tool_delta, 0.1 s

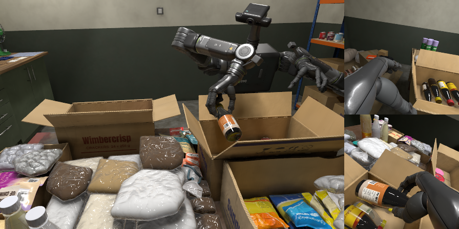R 169 332 718, 3 95 -32, -98 -3 -19, 34, tips 15 21 124, 23 72 125, 6 68 125, -11 42 56, -22 42 51. L 540 298 889, -54 63 -56, -53 27 80, 96, tips 15 12 123, 21 -106 124, 4 -106 125, -13 -107 122, -28 -104 102. Camera 577, -1 42 91, 100 2 0

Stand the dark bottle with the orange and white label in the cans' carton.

R498505467494488485485t504531490i499485496m499485494r500500500l500500500 L500500500
